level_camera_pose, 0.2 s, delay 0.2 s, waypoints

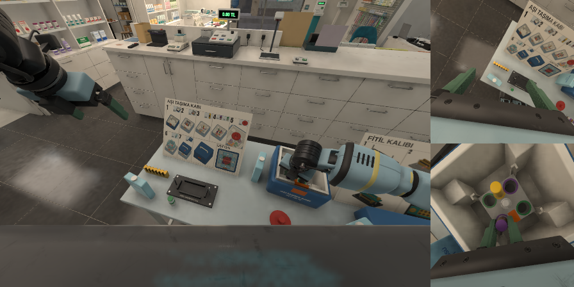R 327 550 325, 20 96 21, 74 0 -68, 23. L -299 222 311, 0 91 42, 100 0 -1, 110. Base. Head 0 47. Camera 620, 0 73 68, 100 0 0
R582637331520596521574500432023 L425556328500591542600500499110 B500500500 E500500

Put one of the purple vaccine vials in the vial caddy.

R582639331520596520574499432017 L425555328 E499500
